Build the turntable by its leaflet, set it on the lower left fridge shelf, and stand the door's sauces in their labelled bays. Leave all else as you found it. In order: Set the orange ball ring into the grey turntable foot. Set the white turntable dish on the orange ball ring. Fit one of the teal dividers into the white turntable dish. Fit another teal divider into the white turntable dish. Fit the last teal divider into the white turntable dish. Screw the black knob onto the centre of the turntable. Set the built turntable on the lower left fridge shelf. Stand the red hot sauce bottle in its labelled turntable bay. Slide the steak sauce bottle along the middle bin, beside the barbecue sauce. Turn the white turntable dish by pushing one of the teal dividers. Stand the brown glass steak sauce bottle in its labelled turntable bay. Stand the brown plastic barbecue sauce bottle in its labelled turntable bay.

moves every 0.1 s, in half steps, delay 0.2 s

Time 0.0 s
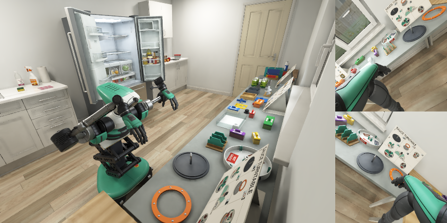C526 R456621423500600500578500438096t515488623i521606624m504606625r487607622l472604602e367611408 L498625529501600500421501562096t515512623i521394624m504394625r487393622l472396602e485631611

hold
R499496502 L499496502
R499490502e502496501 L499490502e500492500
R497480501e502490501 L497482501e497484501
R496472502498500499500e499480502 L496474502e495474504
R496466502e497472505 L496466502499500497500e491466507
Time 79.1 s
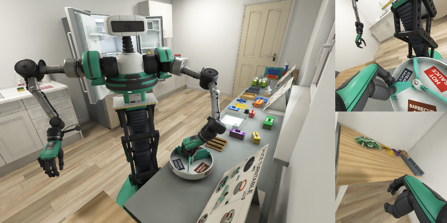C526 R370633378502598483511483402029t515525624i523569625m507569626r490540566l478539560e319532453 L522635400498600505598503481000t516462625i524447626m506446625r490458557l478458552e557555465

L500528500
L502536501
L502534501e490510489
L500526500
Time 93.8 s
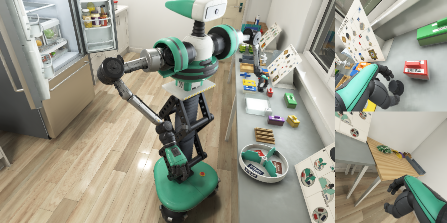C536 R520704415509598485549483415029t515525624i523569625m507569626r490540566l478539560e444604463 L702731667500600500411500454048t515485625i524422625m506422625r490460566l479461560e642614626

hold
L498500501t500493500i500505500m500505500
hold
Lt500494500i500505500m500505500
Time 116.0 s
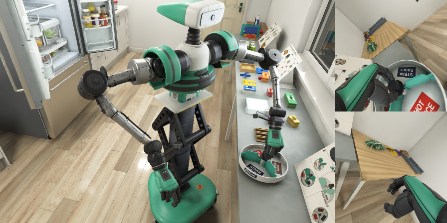C536 R509704384509598485549483414029t515525624i523569625m507569626r490540566l478539560e434604432 L633713455500600499526501597027t515476624i523434625m507436625r490458557l478459552e648623553

L499496496498568501500e486554483
L498498497498590501500
L495498496498606501500
L495498496498612501500
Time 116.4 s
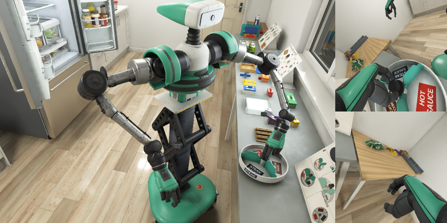C536 R509704384509598485549483414029t515525624i523569625m507569626r490540566l478539560e434604432 L633713455499600499566501575027t516476624i523433625m507436625r490457556l478458551e647628549

L493498497499616503500
L492498498499616503500e467504384
L492498498500616500500t498486497m499505499r500499500
L490500500500616500500e457490398
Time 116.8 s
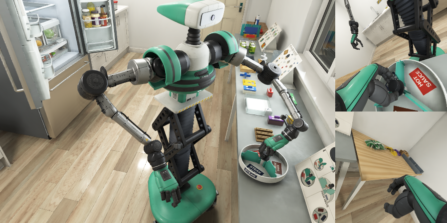C536 R509704384508598485549483414029t515525624i523569625m507569626r490540566l478539560e434604432 L632713455498600499600502503027t517476624i523433625m507436625r490457556l478458551e643634531

L491500501500616500500e456486411
L491500501500616500500e461486432
L493500500502590499500e472490456
L496500501502546499500
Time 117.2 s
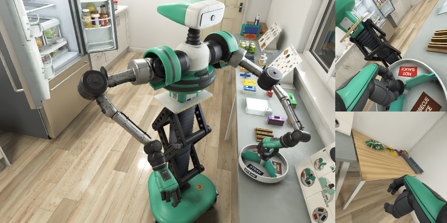C536 R509704384509598485549483414029t515525624i523569625m507569626r490540566l478539560e434604432 L632712455499600499569501427026t517475624i523432625m506437625r490457556l478458551e635632511

L496500501t497487497i499509498m500503499
hold
hold
Lt497488497i499508498
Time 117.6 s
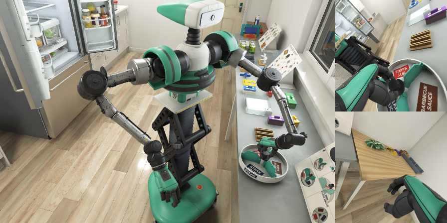C536 R509704384509598485549483414029t515525624i523569625m507569626r490540566l478539560e434604432 L632712455499600500544501410025t516474624i524432625m506437625r490457556l478458551e632631506

L494498499t499494499i500504499m500502499
L496496501t501500500i499500500m500501500
L496496501t500501500i500499500m500499500
L497496499t500502500i500498500m500498500
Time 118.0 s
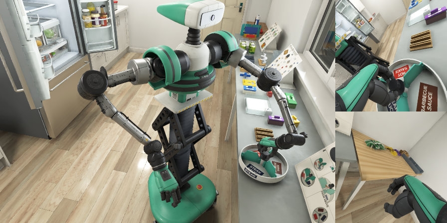C536 R509704384509598485549483414029t515525624i523569625m507569626r490540566l478539560e434604432 L632712455499600500544501410026t516475624i524431625m506436625r490457556l478458551e632631505

L498492501t500502500i500498500m500497500
L498490501502492499500t500503500i500497500m500496500
L502490499502454499500t500505500i500495500m500490500r500500503l500500502
L503494498503412501500t499504500r500502506l501502505
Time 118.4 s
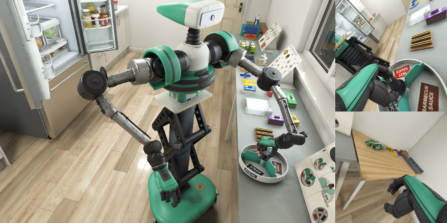C536 R509704384509598485549483414029t515525624i523569625m507569626r490540566l478539560e434604432 L631711455499600501544501410031t516477624i524429626m506434625r490457556l478458551e632630506

L506498501503390501500i500498500r500501504l500501503e535508561
L506498501502386499500r500502505l501502505
L506498501500384500500
L506498501500384500500m501500500r500502503e540500608
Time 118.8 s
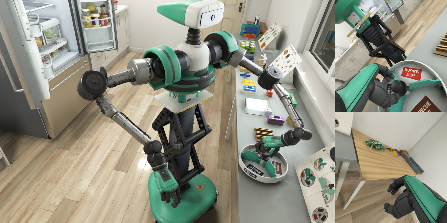C536 R509705384509598485549483414029t515525624i523569625m507569626r490540566l478539560e434604432 L632710454499600501589501454042t515481624i524424626m506425625r490458561l478460555e636632513

L504498502501384502500r500500502l500500502
L503498501501386502500r500500502e524486610
L502498503500390500500
L502498503500394500500
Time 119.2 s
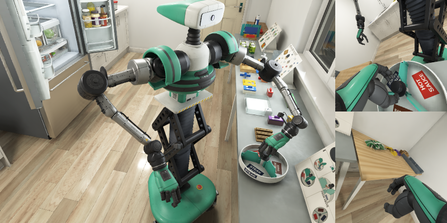C536 R509704384509598485549483414029t515525624i523569625m507569626r490540566l478539560e434604432 L632710454499600500593501536042t515482624i524424626m507424625r490460565l478461559e644632534

L499500503500410500500e509470559
L498500501500428500500
L498500501500440500500
L499500503500442500500
